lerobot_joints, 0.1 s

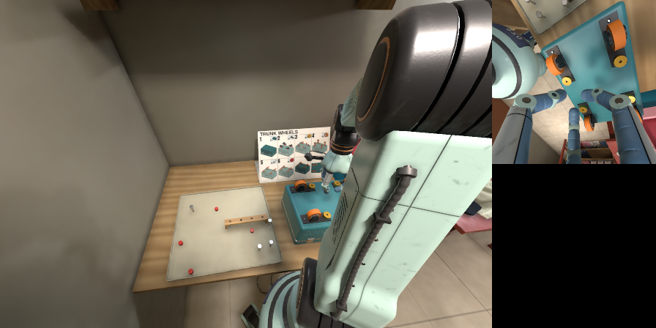R joints 59 4 119 -1 62 27, 149 -301 289, -18 7 -98, 6 -99 -8, 27, tips 0 -22 145, 18 11 145, -19 11 145. Torso joints 282. Base. Camera 38 161 756, 58 -44 -69, -60 -80 0
{"j1.pos": 59.0, "j2.pos": 3.6, "j3.pos": 119.4, "j4.pos": -0.5, "j5.pos": 62.1, "j6.pos": 27.1, "grip.pos": 19, "thumb_x.pos": 0.0, "thumb_y.pos": -21.8, "thumb_z.pos": 145.3, "index_x.pos": 18.2, "index_y.pos": 10.6, "index_z.pos": 144.9, "middle_x.pos": -19.0, "middle_y.pos": 11.1, "middle_z.pos": 144.7, "t1.pos": 281.5, "forward.pos": 0.0, "left.pos": 0.0, "turn_left.pos": 0.0}

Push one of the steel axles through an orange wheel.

{"j1.pos": 52.5, "j2.pos": -2.2, "j3.pos": 125.2, "j4.pos": 2.5, "j5.pos": 56.9, "j6.pos": 32.2, "grip.pos": 19, "thumb_x.pos": 0.0, "thumb_y.pos": -19.8, "thumb_z.pos": 145.2, "index_x.pos": 16.2, "index_y.pos": 8.6, "index_z.pos": 144.9, "middle_x.pos": -17.0, "middle_y.pos": 10.2, "middle_z.pos": 144.7, "t1.pos": 281.5, "forward.pos": -0.1, "left.pos": -0.1, "turn_left.pos": 0.0}
